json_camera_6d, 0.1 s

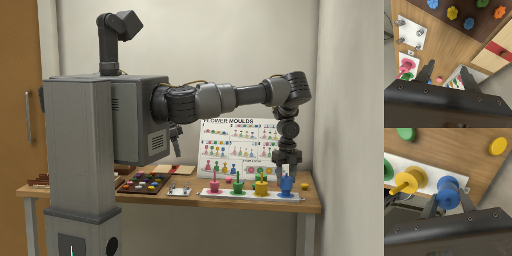R 373 207 1711, 0 99 17, 95 -6 32, 49. L -62 108 1913, 25 95 18, -5 -17 98, 63. Base. Camera 574, -1 -99 -17
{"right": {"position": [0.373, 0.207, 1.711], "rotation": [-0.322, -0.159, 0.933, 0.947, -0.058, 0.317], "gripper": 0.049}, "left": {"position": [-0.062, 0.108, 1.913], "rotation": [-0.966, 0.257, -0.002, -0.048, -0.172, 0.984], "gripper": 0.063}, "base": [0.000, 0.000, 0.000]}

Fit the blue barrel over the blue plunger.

{"right": {"position": [0.373, 0.228, 1.716], "rotation": [-0.322, -0.161, 0.933, 0.947, -0.060, 0.317], "gripper": 0.044}, "left": {"position": [-0.062, 0.108, 1.913], "rotation": [-0.966, 0.257, -0.002, -0.048, -0.171, 0.984], "gripper": 0.063}, "base": [0.000, 0.000, 0.000]}
